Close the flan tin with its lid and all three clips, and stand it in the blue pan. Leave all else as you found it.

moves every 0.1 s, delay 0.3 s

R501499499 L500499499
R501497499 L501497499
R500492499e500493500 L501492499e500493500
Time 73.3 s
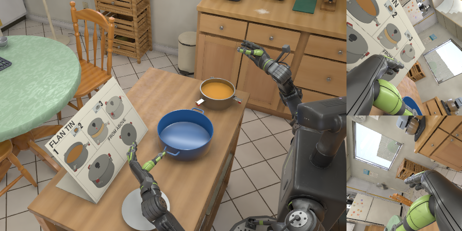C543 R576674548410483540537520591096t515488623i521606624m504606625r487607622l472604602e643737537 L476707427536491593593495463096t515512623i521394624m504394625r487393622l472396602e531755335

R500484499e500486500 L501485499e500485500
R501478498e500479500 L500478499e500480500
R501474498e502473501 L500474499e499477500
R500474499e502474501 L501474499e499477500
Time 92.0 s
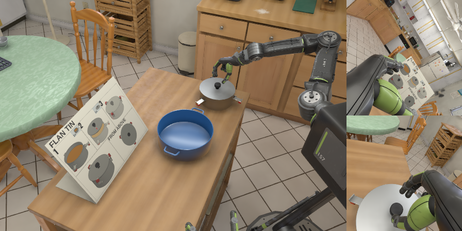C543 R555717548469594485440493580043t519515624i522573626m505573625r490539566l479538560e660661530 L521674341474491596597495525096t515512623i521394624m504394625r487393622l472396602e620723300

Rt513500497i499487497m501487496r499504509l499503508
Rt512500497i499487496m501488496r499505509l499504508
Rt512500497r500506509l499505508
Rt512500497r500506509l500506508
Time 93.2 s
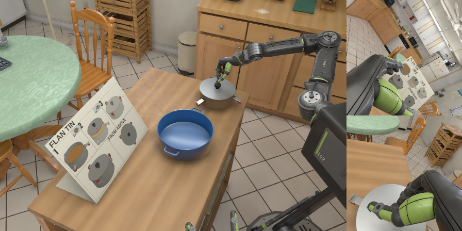C543 R555717548469594485440493580019t568513613i521547621m505548620r488560600l476556590e660661530 L521674341474491596597495525096t515512623i521394624m504394625r487393622l472396602e620723300

R492509538500507488500t509502493r499513504l498511503
R491511544500509486500t509503493r499514503l498512502
R490512545500509486500t509503493r499514502l498512501
R491513543500508487500t508503493r499514501l498512500
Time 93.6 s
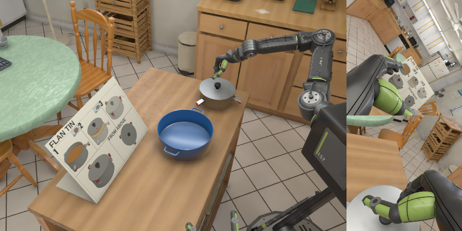C543 R553719558478596486445499583017t581516605i521547621m505548620r487576607l474569595e654660532 L521674341474491596597495526096t515512623i521394624m504394625r487393622l472396602e620723300

R492514540500506490500t508503492r499515499l497512499
R495512530500504493500t507504492r499514499l497512498
R498509519501503496500t507504491r500511499l498511498
R500504509t507504491r500507500l499508499
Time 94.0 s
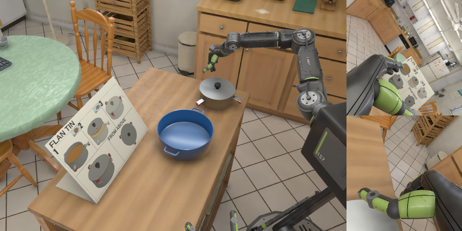C543 R550726578496599486456511589013t592519596i521547621m505548620r486594610l471585597e636662537 L521674341474491596597495526096t515512623i521394624m504394625r487393622l472396602e620723300

Rt507504491r500506501l499506500
Rt506504491r500505501l499505500
Rt506505489r500505501l498505500
R500500500t507507485r500505500l498505499
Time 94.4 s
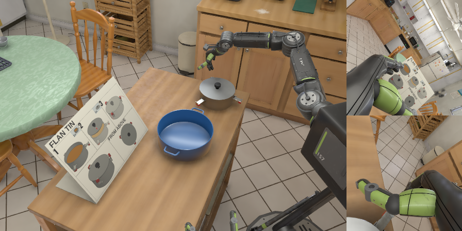C543 R549729585501599486460513591008t601525585i521547621m505548620r485607609l469598595e628666538 L521674341474491596597495525096t515512623i521394624m504394625r487393622l472396602e620723300

R500510500t507508483r500505500l498505499
R500522500500499500500t506508483r499505500l499505499
R501533500t505508485r499505500l499504499
R502538499t503505489r499505500l499504499
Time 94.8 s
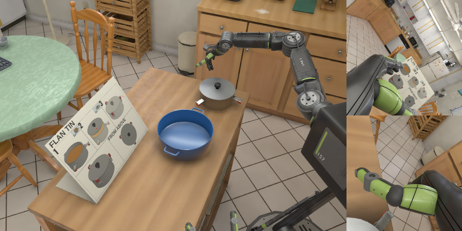C543 R549730585501599487460512591001t610532570i521547621m505548620r485614610l467604595e628666538 L521674341474491596597495526096t515512623i521394624m504394625r487393622l472396602e620723300

R503530495t501503494r500505499l499504499
R504517491r500506499l499504498
R506506488501500500500r500506498l499504498
R507500487r500505498l499504498
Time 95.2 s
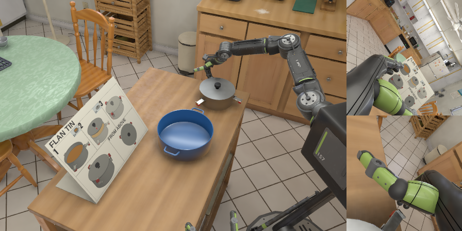C543 R549745585501599486459513590000t615540552i521547621m505548620r484621609l466610593e625669539 L521674341474491596597495525096t515512623i521394624m504394625r487393622l472396602e620723300

R506495491r500505498l499504498
R503491496r500505499l499504498
R501485501r499504499l498504497
R501480502r499505498l498504497
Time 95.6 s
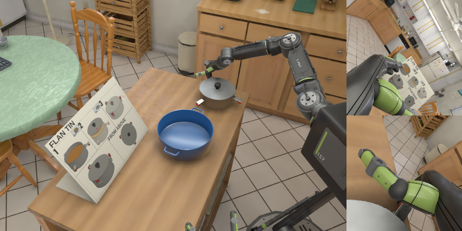C543 R551748580501599487459512591000t615541551i521547621m505548620r484628607l464616591e626668539 L521674341474491596597495525096t515512623i521394624m504394625r487393622l472396602e620723300

R501476500i499498499r499505497l498504496
R501476496i499497498r500505497e507499500
R502480493i499496498r500505496e508497499
R502485491i500497498r500505496e506496499
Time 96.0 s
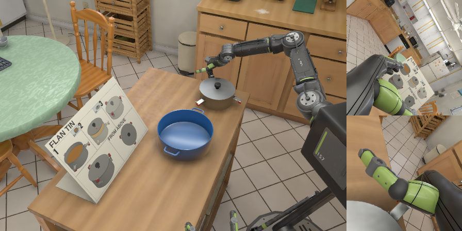C543 R551742581501599487459512591000t615541551i521548622m505548620r483635605l462621587e628666538 L521674341474491596597495525096t515512623i521394624m504394625r487393622l472396602e620723300

R502491491i501498499r499504496
R501494493i501500500r499504497
R501494498i501502501r500503498
R501491501i500503502
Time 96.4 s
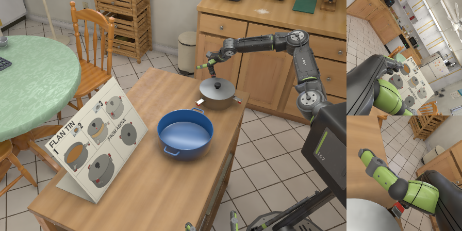C543 R552734578501599487459512591000t615541551i520545620m505548620r483641600l462623585e632664538 L521674341474491596597495526096t515512623i521394624m504394625r487393622l472396602e620722300

R501482500500497500500
R503474495501493501500
R509479487502482501500
R513490479503471502500i500499499
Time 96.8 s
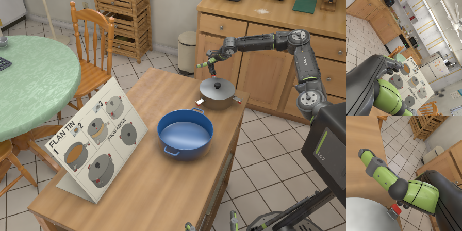C543 R552731577501599487459512590000t615541551i521547621m505548620r483645598l462623585e633664538 L521674341474491596597495525096t515512623i521394624m504394625r487393622l472396602e620722300

R515497477504466502500
R516498476504465502500
R515499476504465502500
R515499476504465502500
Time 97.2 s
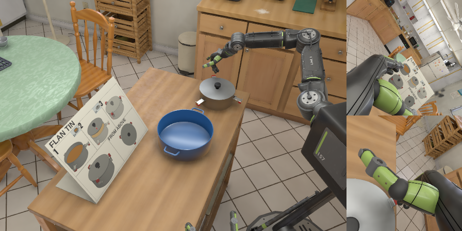C543 R555725571503600492432508573000t615541551i521547621m505548620r483645598l461623585e641661536 L521674341474491596597495525096t515512623i521394624m504394625r487393622l472396602e620722300

R515498476504465502500
R515498476503465502500
R515499476503465502500
R515499476504465501500
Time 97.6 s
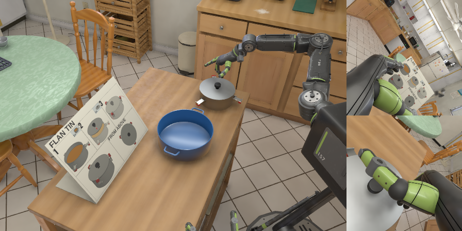C543 R562725561502600501404502529000t615541551i521547621m505548620r483645598l461623585e654666534 L521674341474491596597495525096t515512623i521394624m504394625r487393622l472396602e620722300

R516499476504465501500
R516498476504465501500
R516498476504465501500
R516499476503465501500
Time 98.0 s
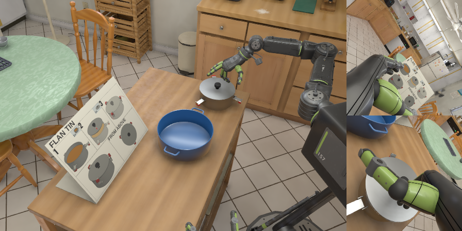C543 R568725551497600507403499477000t615541551i521547621m505548620r483645598l461623585e662676533 L521674341474491596597495525096t515512623i521394624m504394625r487393622l472396602e620722300

R516499477503465501500
R515500476504465501500
R516504475504466501500
R517509475504467501500
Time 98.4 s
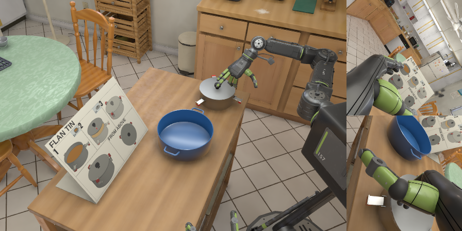C543 R575725541490599510428500431000t615541551i521547621m505548620r483645598l461623585e664683532 L521674341474491596597495525096t515512623i521394624m504394625r487393622l472396602e620722300

R514510479503474500500
R510509485502483500500
R505505492501491500500e500506500
R502501497
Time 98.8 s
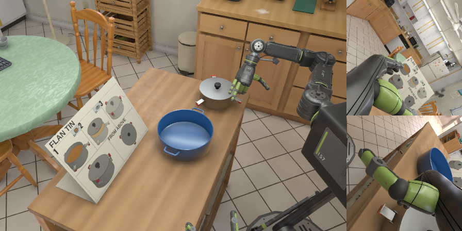C543 R581728531482598510469504405000t615541551i521547621m505548620r483645598l461623585e664687533 L521674341474491596597495525096t515512623i521394624m504394625r487393622l472396602e620722300

hold
hold
R501510498500500499500
R502523498
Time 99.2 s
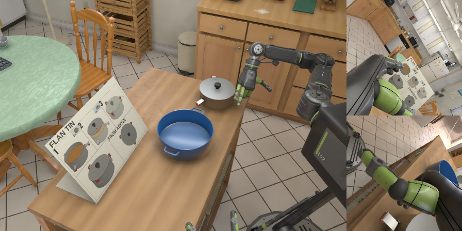C543 R583730528481598509481505402000t615541551i521547621m505548620r483645598l461623585e664689533 L521674341474491596597495525096t515512623i521394624m504394625r487393622l472396602e620723300

R502534499
R501538500
R501530504
R502517507
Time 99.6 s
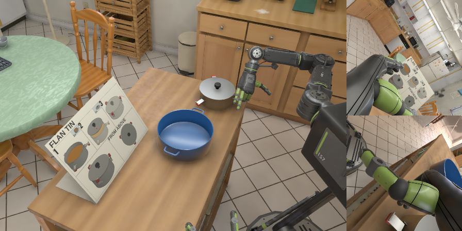C543 R583737528482598509481505402000t615541551i521547621m505548620r483645598l461623585e664690532 L521674341474491596597495525096t515512623i521394624m504394625r487393622l472396602e620722300

R502506509
R502500510
R502495507
R502491504
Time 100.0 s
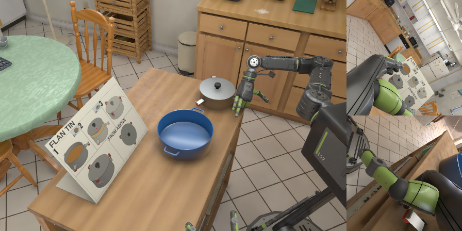C543 R584748530482598509481505402000t615541551i521547621m505548620r483645598l461623585e664693532 L521674341474491596597495526096t515512623i521394624m504394625r487393622l472396602e620722300

R504485501
R505480500500500500500
R503478500
R499478501m500498499
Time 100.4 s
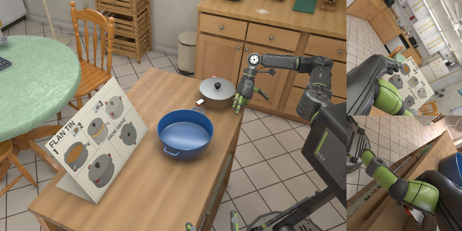C543 R584746533482598509481505402000t615541551i521547621m505549620r483645598l461623585e664693532 L521674341474491596597495526096t515512623i521394624m504394625r487393622l472396602e620722300

R495481502
R492486504
R492491503
R495494501
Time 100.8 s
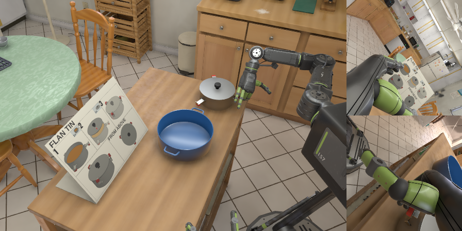C543 R585737534482598509481505402000t615541551i521547621m505548620r483645598l461623585e664690532 L521674341474491596597495525096t515512623i521394624m504394625r487393622l472396602e620722300

R499494500m500501500
R502492499
R501483498
R495476497500502499500
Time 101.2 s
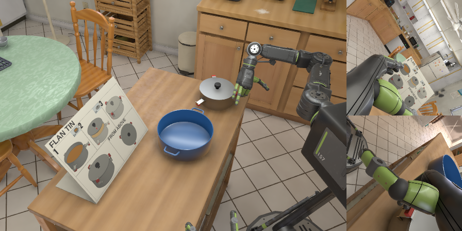C543 R582734535482598509481505402000t615541551i521547621m505547619r483645598l461623585e661689534 L521674341474491596597495525096t515512623i521394624m504394625r487393622l472396602e620722300

R477480494499507497500
R460488492499512496500
R450495491499515495500
R448498490499516495500e456497511
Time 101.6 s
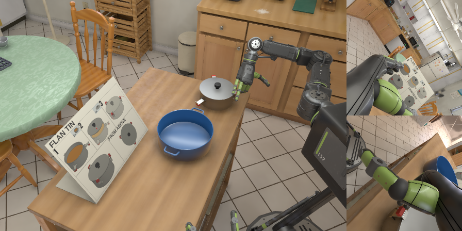C543 R581726535483598509478505403000t615541551i521547621m505548619r483645598l461623585e660687534 L521674341474491596597495525096t515512623i521394624m504394625r487393622l472396602e620722300

R448499489499516495500
R449499490499516495500
R450499491499516495500
R450499491499516495500
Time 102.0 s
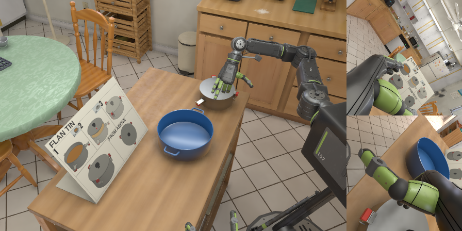C543 R559724531493599509458505410000t615541551i521547621m505548619r483645598l461623585e644684539 L521674341474491596597495526096t515512623i521394624m504394625r487393622l472396602e620722300

R451503491500515495500
R454507491500513496500
R466509493500510498500
R479508496500506499500
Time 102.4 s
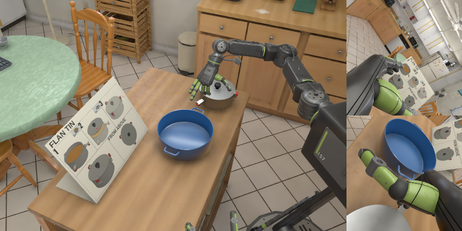C543 R537725528505600507438508422000t615541551i521547621m505548619r483645598l461623585e623682541 L521674341474491596597495526096t515512623i521394624m504394625r487393622l472396602e620722300

R492504499
hold
R501499500
hold
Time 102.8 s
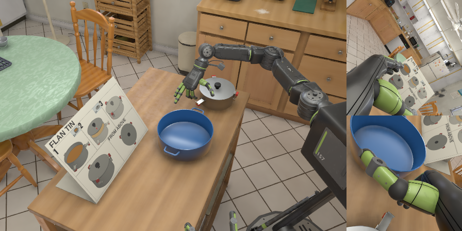C543 R524729525510599505429511430000t615541551i521547621m505548620r483645598l461623585e608683538 L521674341474491596597495526096t515512623i521394624m504394625r487393622l472396602e620722300

R501501499
R500510499501500501500
R500522499
R501534499
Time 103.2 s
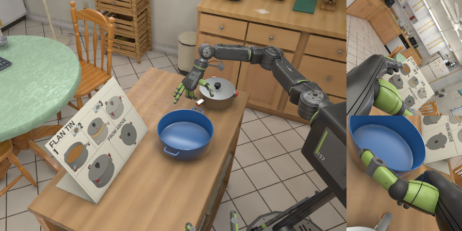C543 R524729525509599506429510430000t615541551i521547621m505548620r483645598l461623585e608684538 L521674341474491596597495526096t515512623i521394624m504394625r487393622l472396602e620722300

R502538500
R504529503
R507517506
R510507508
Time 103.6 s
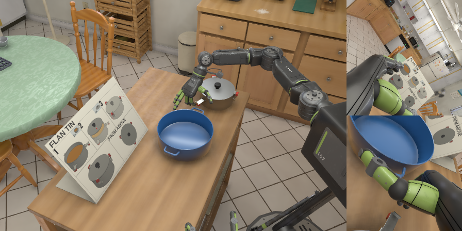C543 R523741525509599506429511430000t615541551i521547621m505548620r483645598l461623585e608684538 L521674341474491596597495526096t515512623i521394624m504394625r487393622l472396602e620722300

R511500509
R508495506
R504490502
R500484499
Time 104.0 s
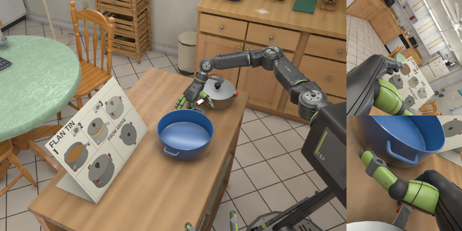C543 R526748528509599506429511430000t615541551i521547621m505548620r483645598l461623585e609684538 L521674341474491596597495525096t515512623i521394624m504394625r487393622l472396602e620722300

R499480498i500499500
R501477499i500497500m500500501
R503477501i499496499e503503501
R506481504i499496498
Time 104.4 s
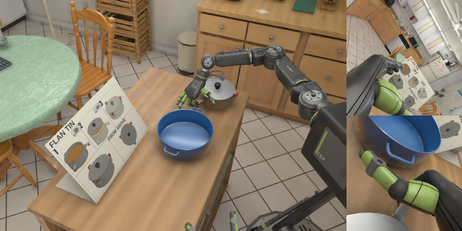C543 R527744529509599506429511430000t615541551i521549622m505548620r483645598l461623585e611683539 L521674341474491596597495526096t515512623i521394624m504394625r487393622l472396602e620722300

R508485505
R507489504i500499498m500500499
R506493502i501501499
R502494500i501503501
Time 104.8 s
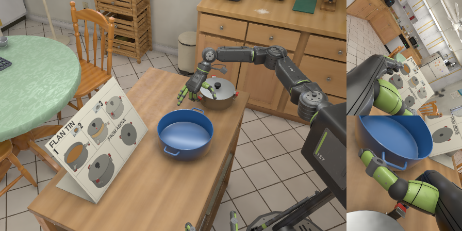C543 R528735530508599506429510430000t615541551i520545621m505548621r483645598l461623585e613684539 L521674341474491596597495525096t515512623i521394624m504394625r487393622l472396602e620723300

R499492499
R499486498
R501479499
R502472499
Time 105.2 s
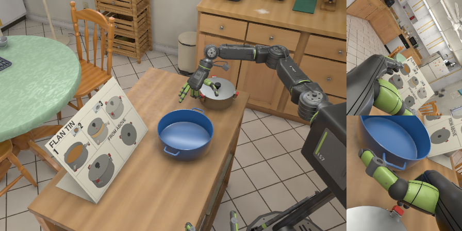C543 R530733531508599506429511430000t615541551i521547620m505548620r483645598l461623585e614683539 L521674341474491596597495525096t515512623i521394624m504394625r487393622l472396602e620723300

R502470499
R501480499
hold
hold
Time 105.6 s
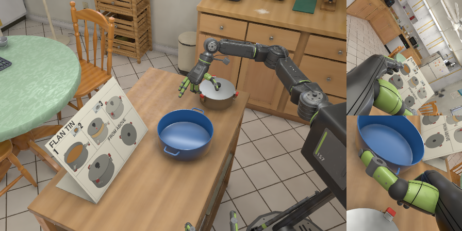C543 R529723531508599506429510430000t615541551i521547621m505548620r483645598l461623585e613683539 L521674341474491596597495525096t515512623i521394624m504394625r487393622l472396602e620723300

hold
hold
hold
hold
R502498500
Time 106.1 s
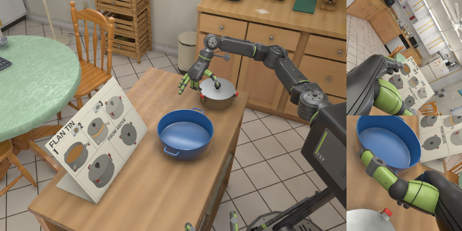C543 R529720531509599506429511430000t615541551i521547621m505548620r483645598l461623585e612683539 L521674341474491596597495525096t515512623i521394624m504394625r487393622l472396602e620723300

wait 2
R502499499
hold
R503498500500503501500t491487527i503532505m502532506r502451523l508459520
R505498502499508501500t472477550r505407506l516423503
R510498506498516502500t446474560r507404462l515424471
